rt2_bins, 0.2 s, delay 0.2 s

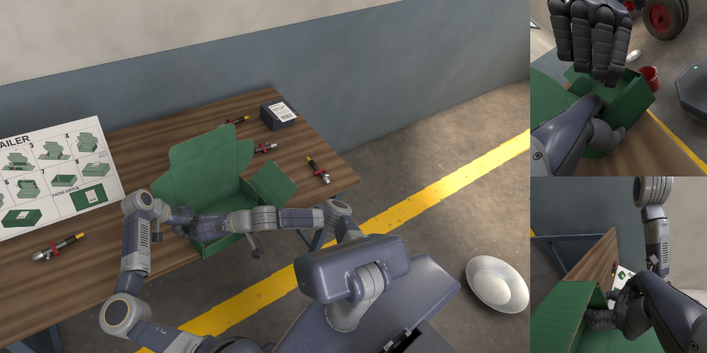R 517 52 111, 76 8 -65, 3 99 16, 0, tips 17 39 106, 19 51 108, 6 44 70, -10 40 62, -22 40 56. L 559 67 28, -2 -5 -100, 27 96 -5, 3, tips 16 -42 121, 17 -61 125, 4 -59 124, -12 -55 120, -28 -60 109. Base. Camera -49 333 1085, 48 -45 -75, -60 -79 9

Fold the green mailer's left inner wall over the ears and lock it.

0 128 129 128 128 128 128 253 128 128 128 128 128 128 128 128 128 128 128 128 128 128 128 128 128 128 128 128 128 255 127 128 128 128 126 129 127 128 128 128 128 128 128 128 128 128 128 128
